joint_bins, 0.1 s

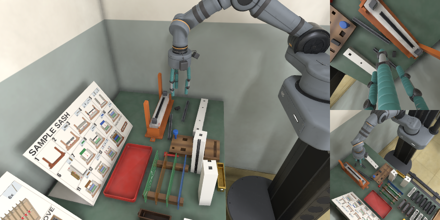R joints 81 -78 52 74 -18 62 -100, 549 -179 946, 2 -1 -100, 99 -16 2, 61. Torso joints 826. Base. Camera 478 600 1468, 14 -76 -64, -99 -15 -3

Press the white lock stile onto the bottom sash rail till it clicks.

132 115 119 139 129 126 139 137 128 128 128 128
